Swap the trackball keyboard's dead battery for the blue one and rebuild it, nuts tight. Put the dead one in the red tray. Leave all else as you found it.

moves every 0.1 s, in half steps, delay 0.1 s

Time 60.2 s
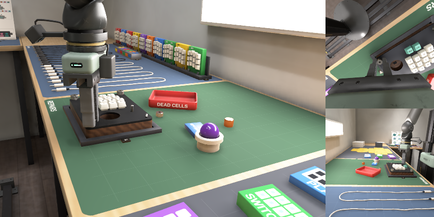C519 R472551370500600500482500598015e441415333

R500500500498384501500
R500500500500384500500
R500500500500384500500
R500500500500384500500e528506475
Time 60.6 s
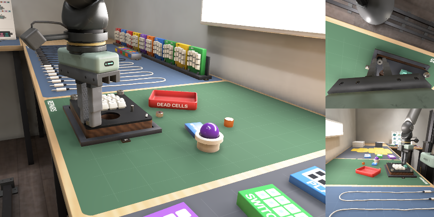C519 R472551370500600500412500547015e446416328

R501500502500384500500
R501500502500384500500
R501500502499384498500
R500500500500386500500e528510473
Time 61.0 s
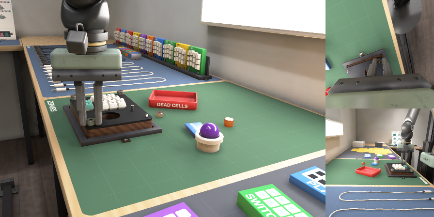C519 R472551370500600500408500460015e452417323

R500500500500386500500
R500500500500384500500
R500500500500384500500
R501500502500384500500e537516468
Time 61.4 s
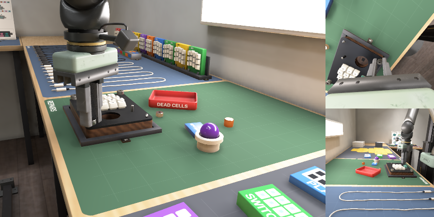C519 R472551370500600500474500403015e458420317

R501500502500384500500
R501500502500392500500
R501500502500434500500
hold
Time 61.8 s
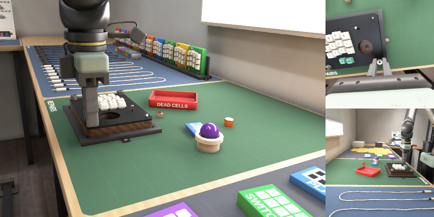C519 R472551370500600500553500415015e465424311

R501500502500498500500
hold
R501500502500510500510
R501500502500550500509
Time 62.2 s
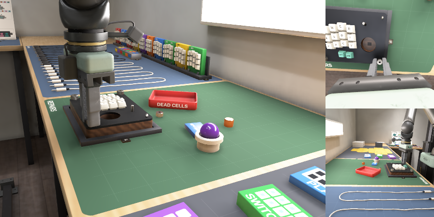C519 R472551370500600500556500417016e465424311

R500500500500594500500
R499500498500612500500e467482527
R499500498500614500500
R500500500500614500500
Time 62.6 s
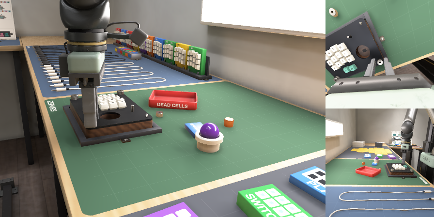C519 R472551370500600500489500401024e458420317

R498500501500614500500
R500500500500614500500
R500500500500614500500e477492520
R500498500500614500500
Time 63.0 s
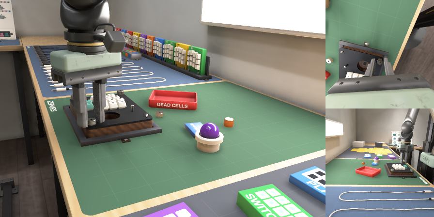C519 R472551370500600500416500445024e451417323

R499500498500614500500
R500500500500612500500
R500500500500612500500
R500500500500614500500
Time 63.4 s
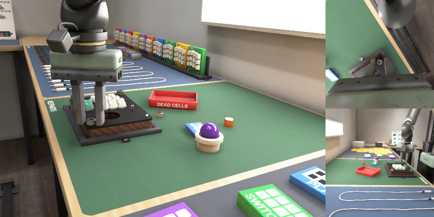C519 R472550370500600500404500529024e445416328

R500500500500614500500
R500500500500612500500
R500500500500612500500e484498516
R500500500500614500500
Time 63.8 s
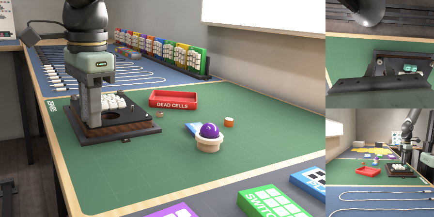C519 R472551370500600500462500592024e441416333

R500500500500614500500
R500500500500614500500
R499500498500614500500
R499500498500612500500
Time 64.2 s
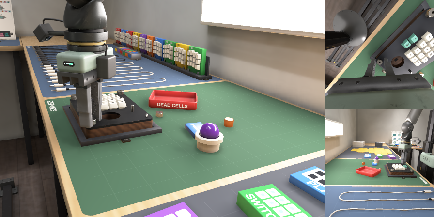C519 R473550370500600500548500588024e436416337

R500500500500612500500e482502517
R500502500500614500500
R500502500500614500500
R500500500499614498500
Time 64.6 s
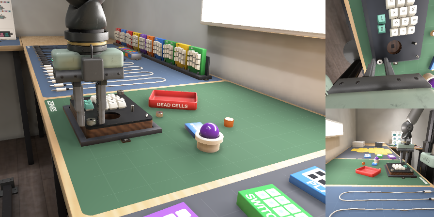C519 R472551370500600500598500519024e431416342

R500500500499604498500
R500500500500564500500e491502509
R500500500500522500500
hold
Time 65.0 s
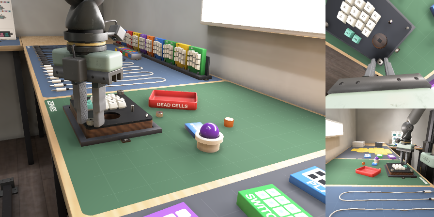C519 R473551370500600500591500459024e428417345

hold
R500500500500448500476
R500500500500400500500
R500500500500384500500
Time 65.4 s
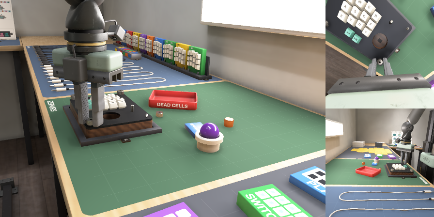C519 R472551370500600500599500485015e430416343

R500500500500384500500
R500500500500384500500
R500500500500384500500e527496474
R500498500500384500500
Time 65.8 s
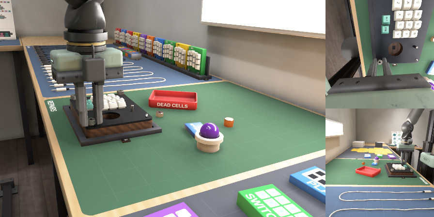C519 R472551370500600500574500568015e436416338

R500498500500384500500
R500498500500384500500
R500498500498384501500
R502498499498386501500
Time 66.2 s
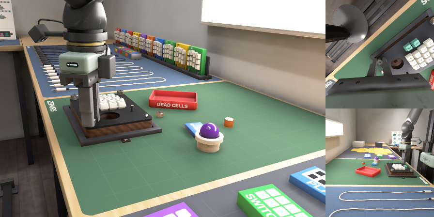C519 R472551370500600500493500600015e440415333

R502500499500384500500e526502476
R500500500500384500500
R500498500500384500500
R500498500500384500500
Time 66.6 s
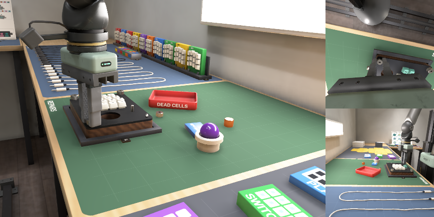C519 R472551370500600500418500557015e445416329

R500498500500384500500
R500498500500384500500e527506474
R500498500499384498500
R500498500499384498500
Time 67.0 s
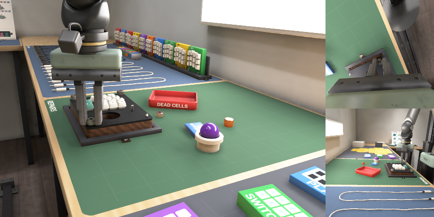C519 R472551370500600500405500470015e451417323

R500500500500384500500
R500500500500386500500e532512471
R500498500500386500500
R500498500500384500500
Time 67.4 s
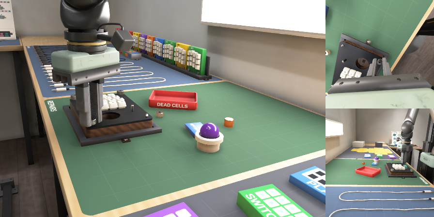C519 R472551370500600500463500407015e458420317

R500498500500384500500
R501500502500384500500e538520465
R501500502500392500500
R501498502500434500500
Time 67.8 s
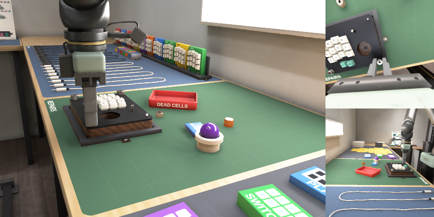C519 R472550370500600500549500413015e465424311

R501498502500478500500
hold
hold
R501500502502552499510
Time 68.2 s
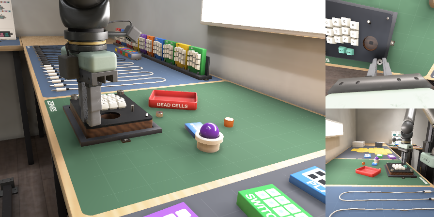C519 R472550370500600499566500425015e466425310

R501500502502602499509
R499500498500618500500
R499500498500616500500
R500500500500616500500e472486527
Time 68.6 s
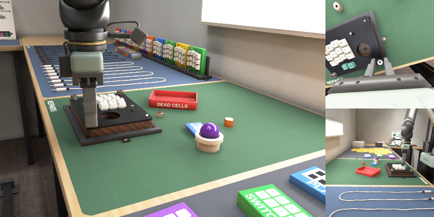C519 R472550370500600500499500400024e458420317

R500500500500616500500
R500500500500616500500
R498500501500616500500
R500500500500616500500
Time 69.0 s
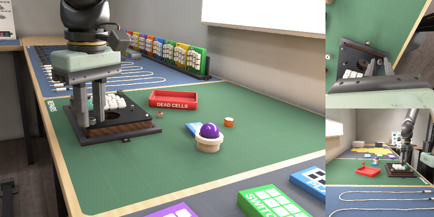C519 R472550370500600500421500438024e452417323

R500500500500616500500
R500500500500616500500
R500500500500616500500e481496515
R500500500500614500500
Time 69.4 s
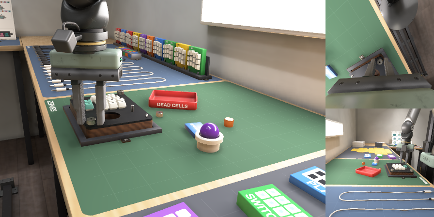C519 R472550370500600500403500524024e446416328

R501500497500616500500
R500500500500616500500
R500500500500616500500
R500500500500616500500
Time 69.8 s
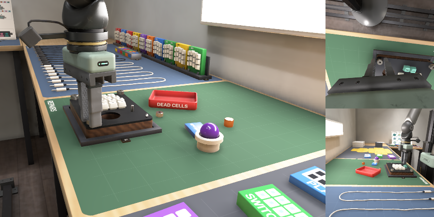C519 R472550370500600500458500591024e441416333

R500500500500616500500
R500500500500616500500
R499500498500616500500e482500517
R499500498500614500500
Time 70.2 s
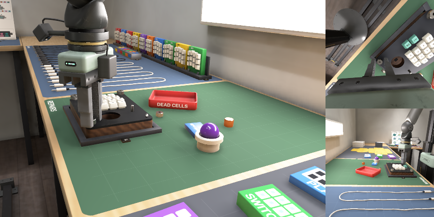C519 R472550370500600500545500589024e436416337

R500500500500616500500
R498500501499616498500
R500500500499616498500
R500500500500616500500e483502519
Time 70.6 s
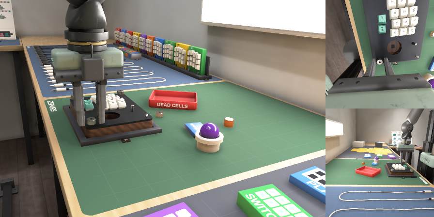C519 R472550370500600500598500521024e431416342

R500500500500606500500
R500500500500566500500
hold
R502500499
